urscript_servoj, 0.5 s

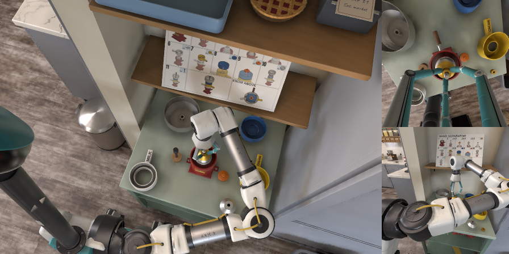R joints 115 70 -85 106 -83 106 0, 491 -333 196, -1 -3 -100, -79 -61 3, 22, tips 0 -15 199, 17 10 200, -14 9 199. Torso joints 194. Base. Camera 84 -379 1474, 37 9 -93, 23 -97 0
servoj([1.9986, 1.2265, -1.4845, 1.8565, -1.4430, 1.8550, -0.0078])
rq_move(223)
set_thumb([0.000, -0.015, 0.199])
set_index([0.017, 0.010, 0.200])
set_middle([-0.014, 0.009, 0.199])
set_torso([0.194])
set_base([0.000, 0.000, 0.0000])

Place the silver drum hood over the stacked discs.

servoj([2.0395, 1.2100, -1.4531, 1.8271, -1.4133, 1.9197, -0.0106])
rq_move(184)
set_thumb([0.000, -0.031, 0.200])
set_index([0.027, 0.016, 0.199])
set_middle([-0.026, 0.015, 0.200])
set_base([0.000, 0.000, 0.0001])
